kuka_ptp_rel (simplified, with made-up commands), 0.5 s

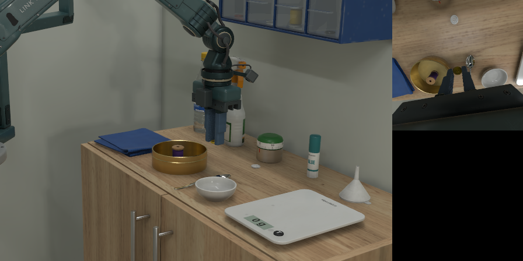R joints -35 45 87 0 47 -15, 434 307 87, 0 0 -100, 77 -64 0, 20. Camera 653 -1047 508, -18 94 -28, 98 20 2

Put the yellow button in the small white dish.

PTP_REL {A1 10.68, A2 -0.54, A3 6.75, A4 0.00, A5 -6.21, A6 -10.68}
GRIP(0.0)
